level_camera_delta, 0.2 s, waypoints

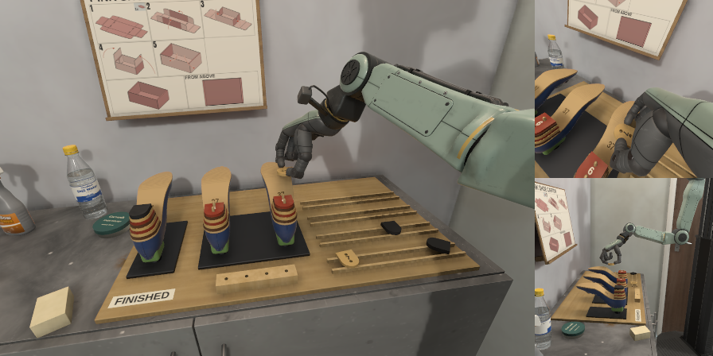R 29 251 550, -35 93 -11, -33 -1 94, 19, tips 23 29 130, 23 80 131, 8 54 76, -14 51 67. Base. Camera 423, -2 43 90, 100 5 0

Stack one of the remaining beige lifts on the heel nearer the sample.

R462497477501462497485t500509496i501490496m500500500r500500500 B500500500
